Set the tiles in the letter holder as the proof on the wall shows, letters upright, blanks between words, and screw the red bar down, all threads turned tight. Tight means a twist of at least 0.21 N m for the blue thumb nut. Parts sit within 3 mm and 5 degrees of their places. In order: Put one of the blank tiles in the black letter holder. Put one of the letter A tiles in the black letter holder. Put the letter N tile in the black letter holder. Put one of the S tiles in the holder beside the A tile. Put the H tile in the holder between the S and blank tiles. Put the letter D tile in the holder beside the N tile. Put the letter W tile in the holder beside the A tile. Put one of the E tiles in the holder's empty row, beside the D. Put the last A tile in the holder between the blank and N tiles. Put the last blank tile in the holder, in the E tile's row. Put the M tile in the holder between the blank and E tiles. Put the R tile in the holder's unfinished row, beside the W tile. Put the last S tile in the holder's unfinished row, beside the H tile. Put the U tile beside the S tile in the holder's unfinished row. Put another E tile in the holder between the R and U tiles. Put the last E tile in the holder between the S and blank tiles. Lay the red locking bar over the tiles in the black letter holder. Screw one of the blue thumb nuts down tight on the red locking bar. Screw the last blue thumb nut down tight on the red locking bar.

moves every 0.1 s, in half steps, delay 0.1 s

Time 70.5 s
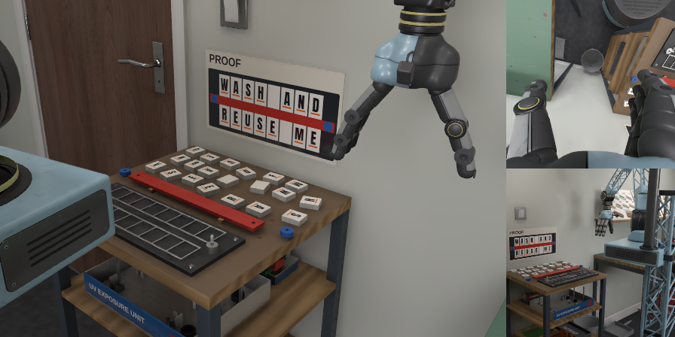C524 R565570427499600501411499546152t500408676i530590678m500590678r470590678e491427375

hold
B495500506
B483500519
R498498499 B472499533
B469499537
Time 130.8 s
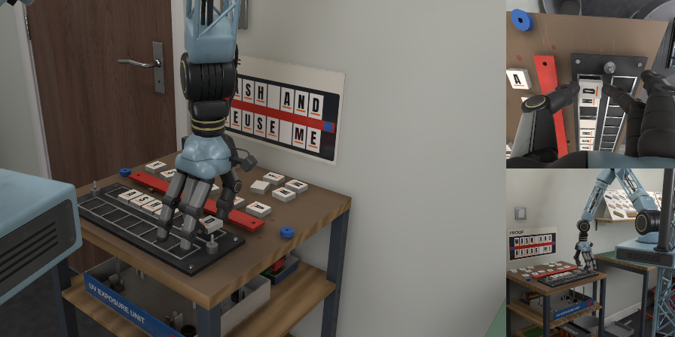C524 R489620462500600500438500422038t500468676i530595676m500529677r470595677e494447411

R502506501504500500500
R502514501506498500500
R502518501
R502520501
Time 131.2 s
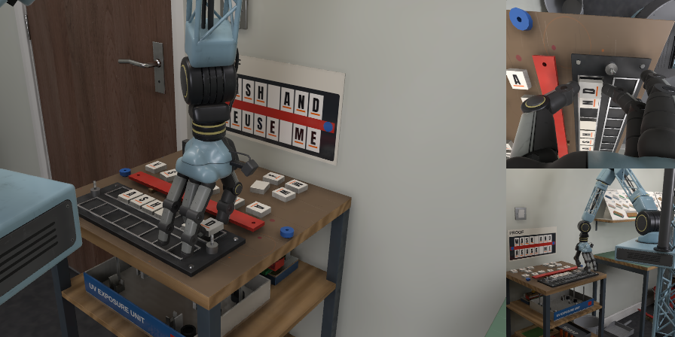C524 R489623463500600502439502421038t500468676i530595676m500529677r470595677e494448413

R500516500
R498508499
R501504498
R500504500
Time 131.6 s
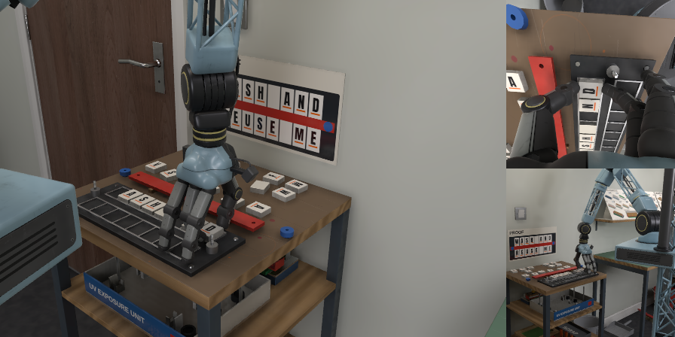C524 R489625463500600502439502421038t500468676i530595676m500529677r470595677e494449414

hold
R500504500503500499500
hold
hold
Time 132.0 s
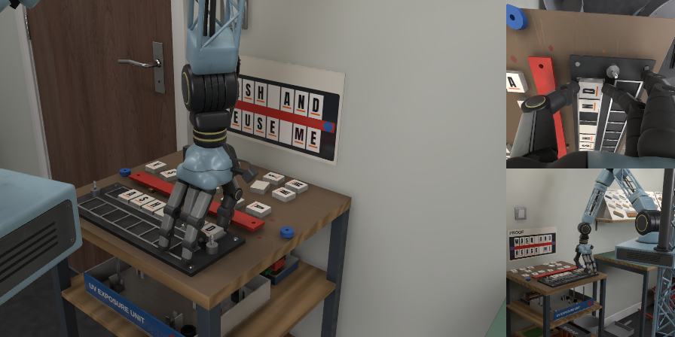C524 R489625463500600503439502421038t500468676i530595676m500529677r470595677e494449414

R500502500t500511497m500484496
R500500500t500504499m500494499
Rt500499500m500500501
Rm500501500
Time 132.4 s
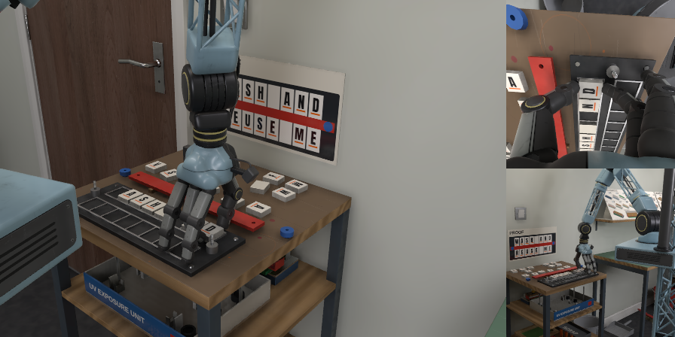C524 R489625463500600503438502421040t500467676i530595676m500531678r470595677e494449414

Rt500499500
R500496500t500499500m500500499
R500484500t500497500m500502499
R502470501t500496500m500503500
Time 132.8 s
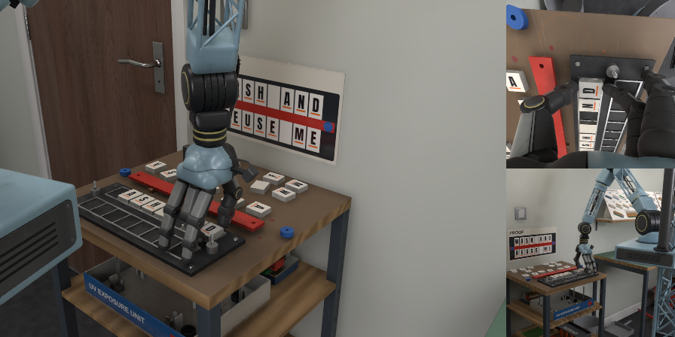C524 R489624463500600503439502421043t500465676i530595676m500532677r470595677e494448413

R504466506500506500500i500508496r500508496
R512472513500518500500i500517491r500517491
R525480534498536499500i500517490m500502500r500521487
R540484555498556499500i500516489r500518487
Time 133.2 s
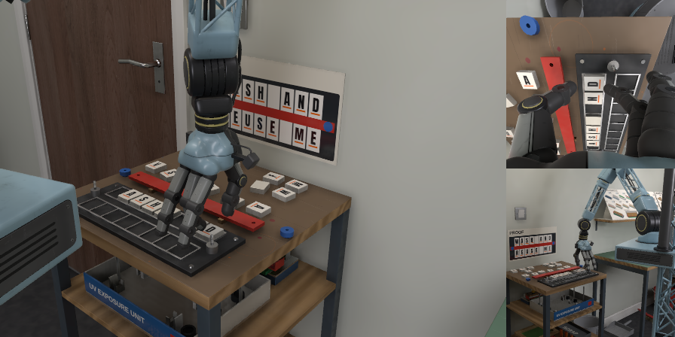C524 R492617466501600503428503430049t500462676i530609669m500535678r470611668e493445410

R554490575500572500500i500514490r500510492
R564496588500582500500i500510492r500508493
R570500595500584500500i500506495r500505496
R573502598500584500500
